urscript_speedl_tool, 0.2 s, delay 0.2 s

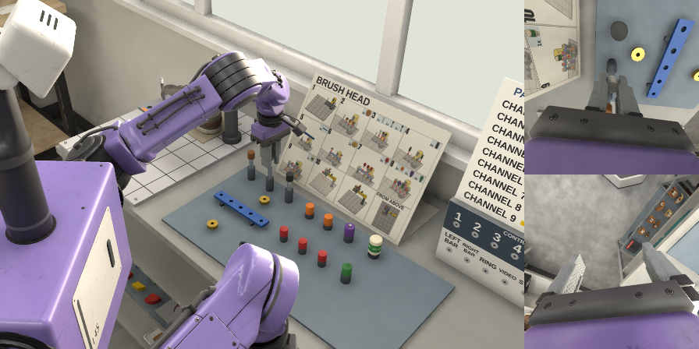R -4 668 403, 0 100 0, 3 0 100, 94. L 24 894 1221, 0 100 0, -73 0 -68, 18. Base. Camera 1001, 0 61 79, 100 0 0

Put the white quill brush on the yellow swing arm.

speedl(in_tool([0.000, 0.000, 0.000, 0.00, 0.00, 0.00]), a=5) # right
rq_move(0) # right
speedl(in_tool([-0.088, 0.031, -0.175, 0.00, 0.00, 0.00]), a=5) # left
rq_move(255) # left
set_base([0.000, 0.000, 0.00])
